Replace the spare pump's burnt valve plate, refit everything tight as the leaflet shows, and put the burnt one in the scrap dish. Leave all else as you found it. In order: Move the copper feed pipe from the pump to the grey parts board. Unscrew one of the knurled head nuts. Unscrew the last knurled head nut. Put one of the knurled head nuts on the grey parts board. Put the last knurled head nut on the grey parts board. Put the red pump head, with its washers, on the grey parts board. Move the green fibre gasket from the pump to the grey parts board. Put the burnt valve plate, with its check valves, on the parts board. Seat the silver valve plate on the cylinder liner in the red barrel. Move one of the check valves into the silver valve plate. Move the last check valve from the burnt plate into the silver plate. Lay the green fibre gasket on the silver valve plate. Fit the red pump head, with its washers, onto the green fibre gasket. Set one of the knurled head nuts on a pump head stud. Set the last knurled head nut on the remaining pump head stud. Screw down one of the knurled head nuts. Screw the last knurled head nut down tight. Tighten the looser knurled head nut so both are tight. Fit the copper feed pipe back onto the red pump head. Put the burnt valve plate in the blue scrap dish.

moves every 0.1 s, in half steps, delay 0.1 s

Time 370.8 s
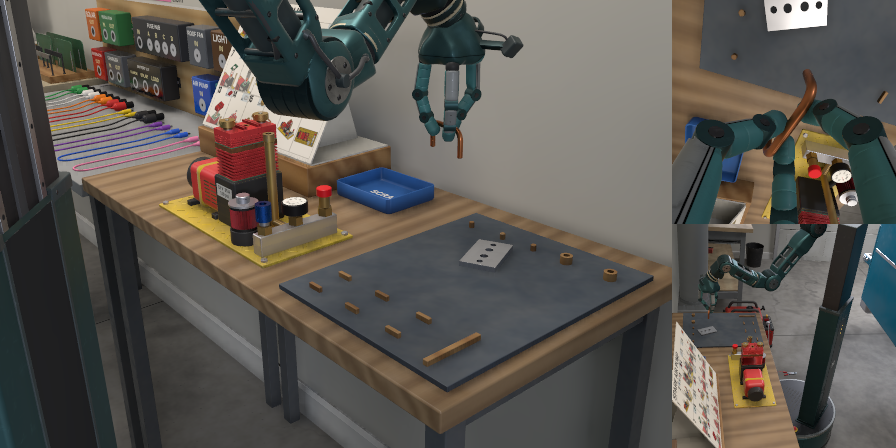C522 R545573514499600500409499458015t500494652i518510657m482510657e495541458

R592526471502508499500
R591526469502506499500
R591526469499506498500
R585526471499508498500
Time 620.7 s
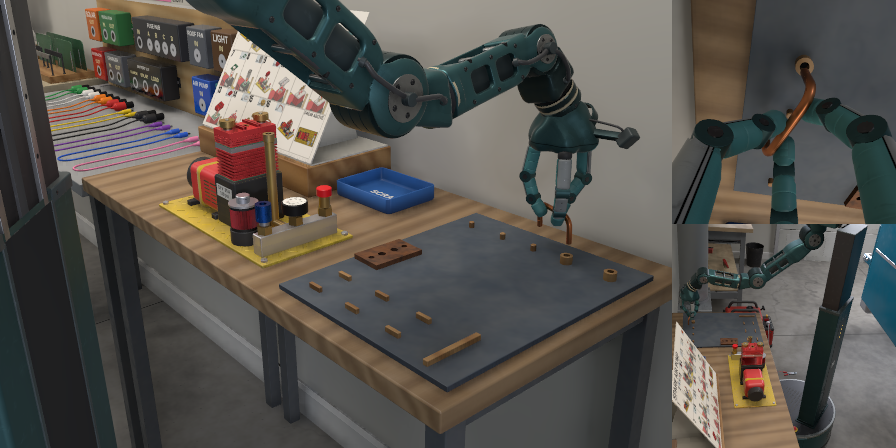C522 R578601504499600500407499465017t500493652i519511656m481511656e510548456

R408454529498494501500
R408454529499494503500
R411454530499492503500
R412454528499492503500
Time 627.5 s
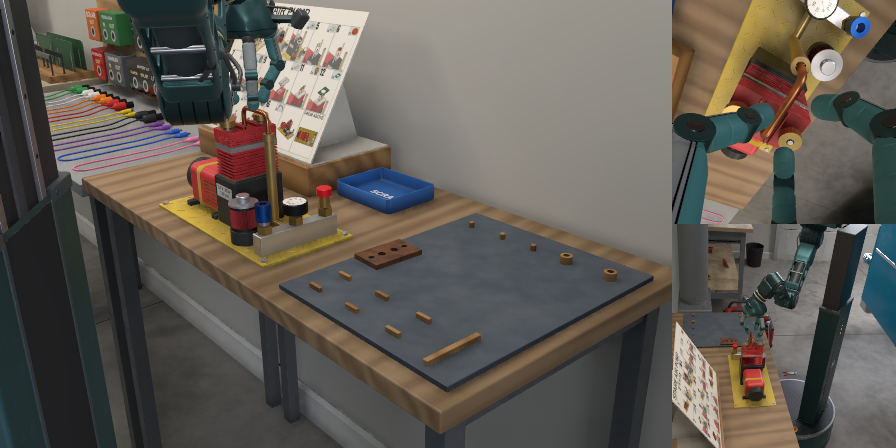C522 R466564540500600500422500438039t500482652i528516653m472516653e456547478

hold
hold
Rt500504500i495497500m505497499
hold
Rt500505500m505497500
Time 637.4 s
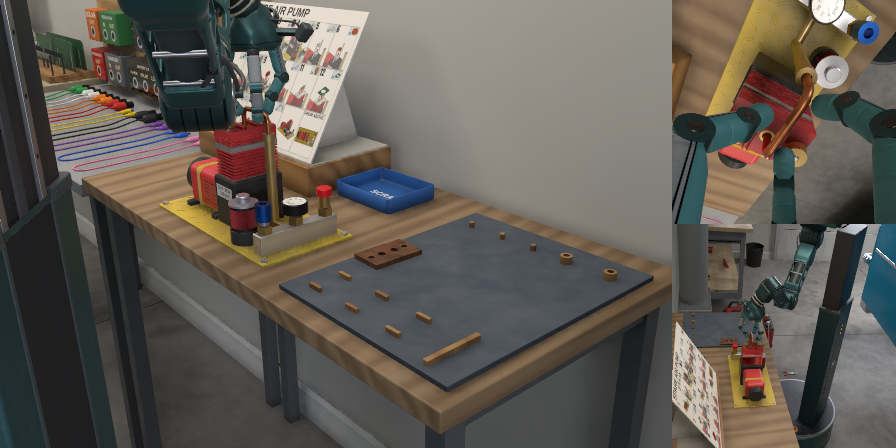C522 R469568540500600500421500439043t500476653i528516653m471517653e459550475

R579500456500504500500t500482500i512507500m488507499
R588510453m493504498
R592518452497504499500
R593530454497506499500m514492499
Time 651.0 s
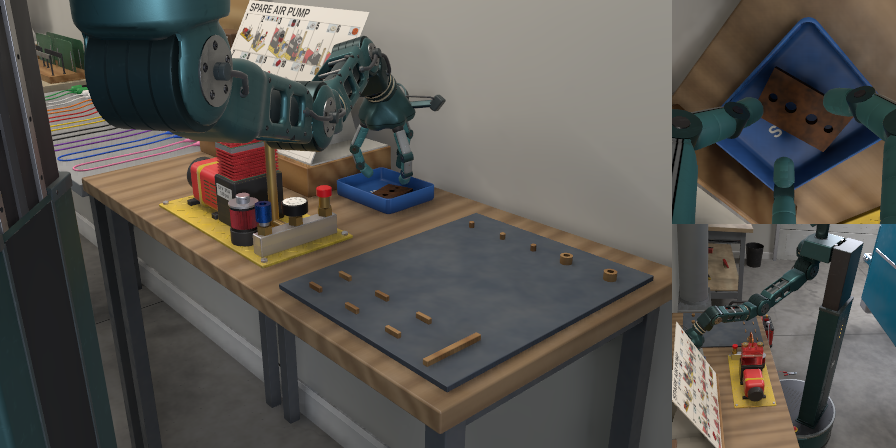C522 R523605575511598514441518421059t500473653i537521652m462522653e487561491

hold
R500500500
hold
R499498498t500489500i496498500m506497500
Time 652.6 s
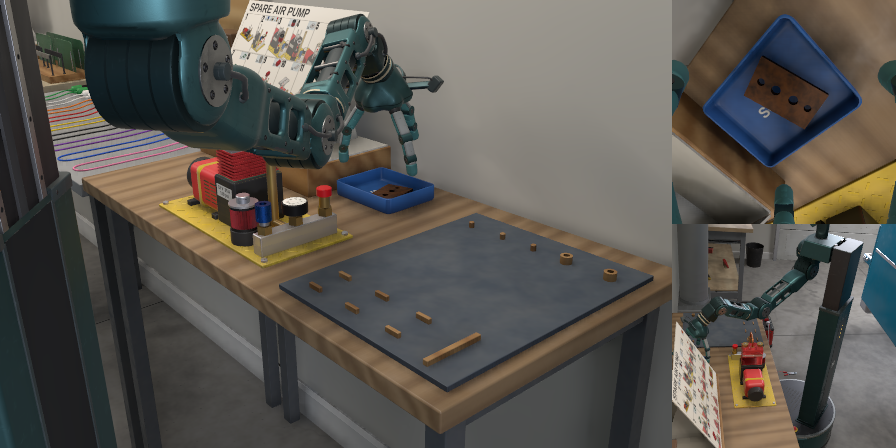C522 R522598570511598514441518421148t500416652i573542652m427542652e486566489

R499496498
R499486498e500486500
R500472500e500470500
R500460500e501458502
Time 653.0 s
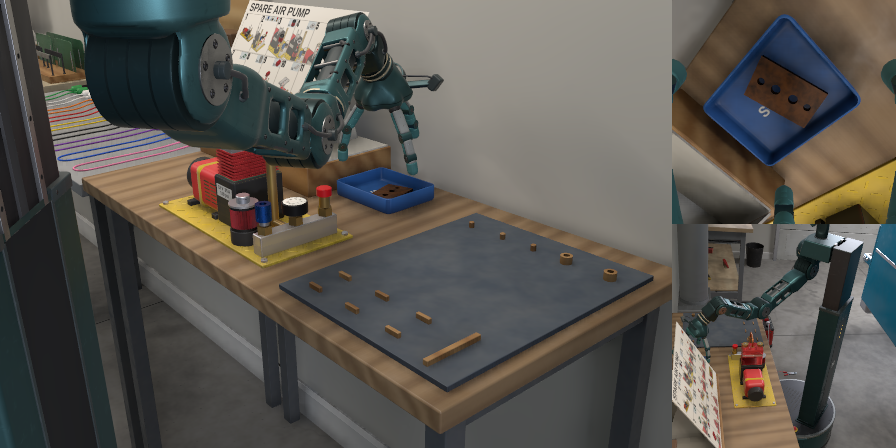C522 R522595570511598514441517421148t500415652i573542652m427542652e486563489

R499452498e501454502
R500442500e501448504
R500448500e501450502
R500454500e501454502
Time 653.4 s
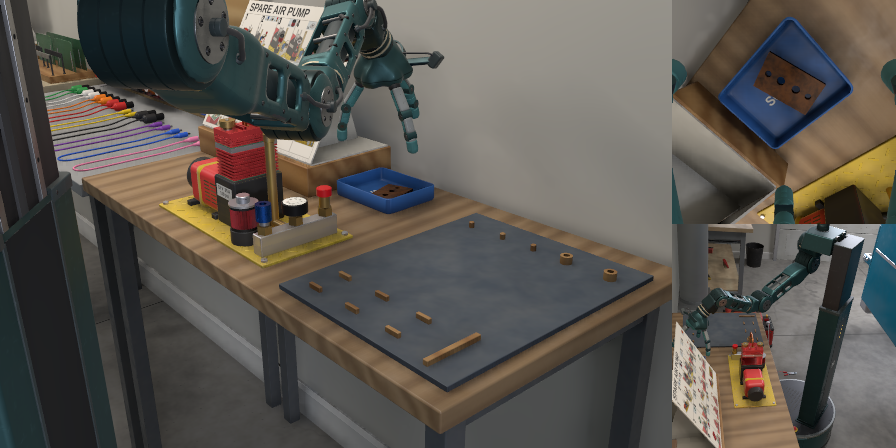C522 R522584570511598514441518421148t500415652i573542652m427542652e486552489

R500456500e501456502
R500456500e501456502
R499456498e500456500
R499458498e500456500
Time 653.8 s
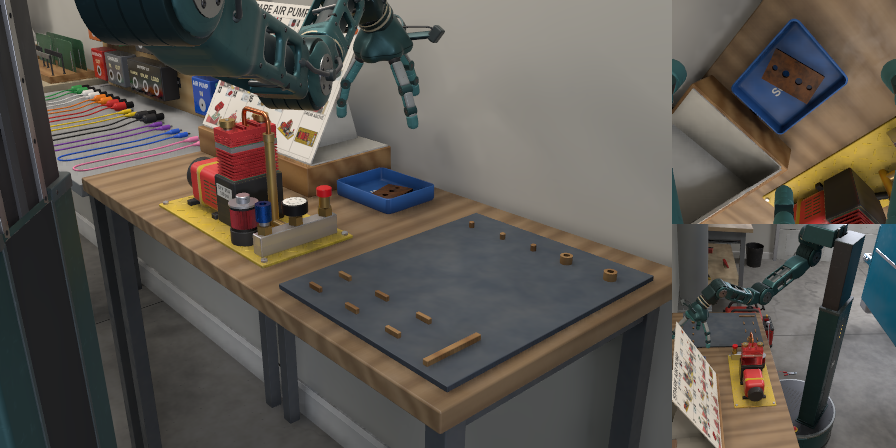C522 R522575570510598514441517421148t500415652i573542652m427542652e486543489

R500456500e500454500
R500456500e501454502
R500462500e500458500
R500474500e499466498
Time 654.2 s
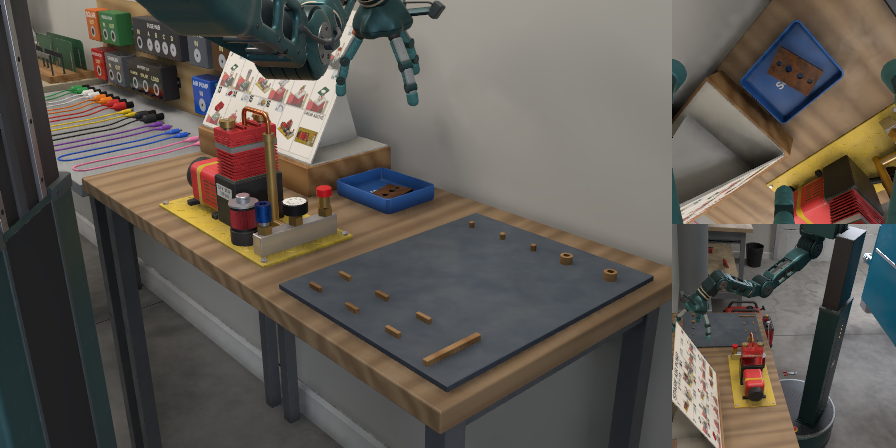C522 R522565570511598514441517421148t500415652i573542652m427542652e486533489

hold
hold
hold
hold
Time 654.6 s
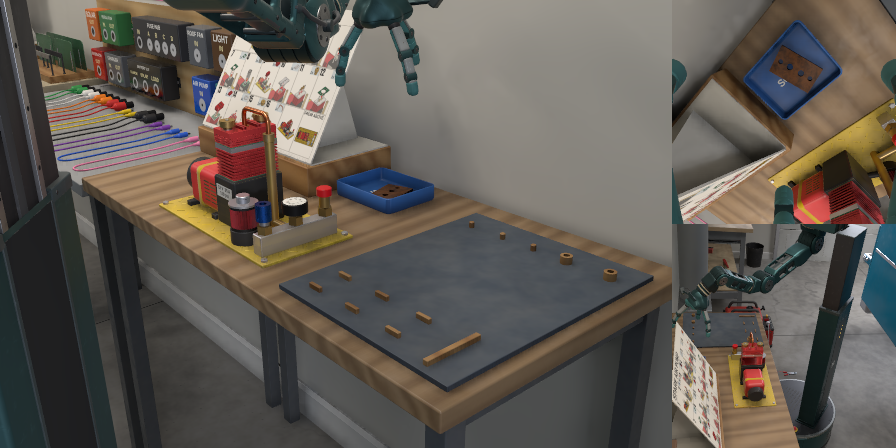C522 R521563570510598514441517421148t500415652i573542652m427542652e486531489

hold
hold
hold
hold
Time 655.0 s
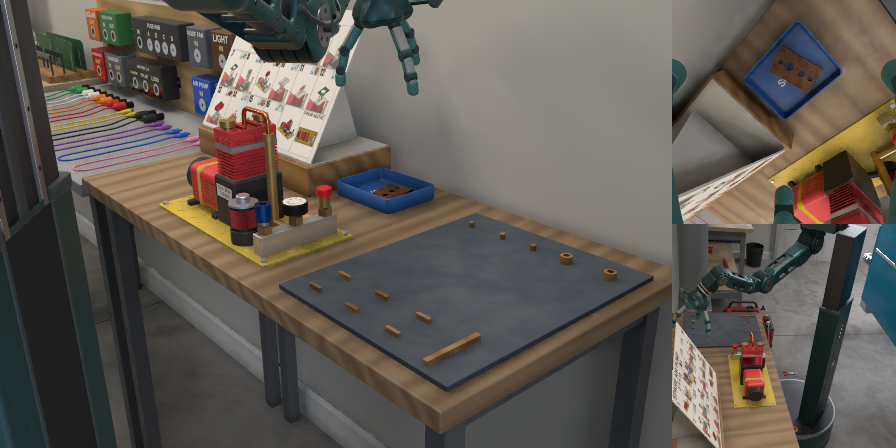C522 R522563570511598514441517421148t500415652i573542652m427542652e486531489

hold
hold
hold
hold
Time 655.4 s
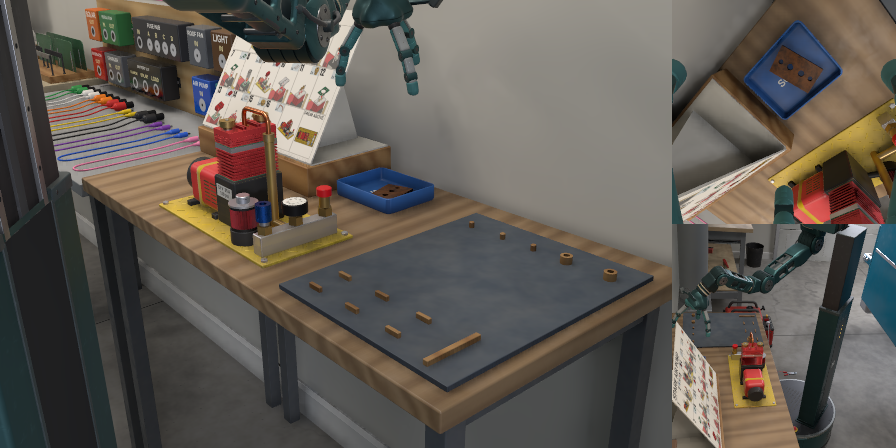C522 R522563570511598514441517421148t500415652i573542652m427542652e486531489

done
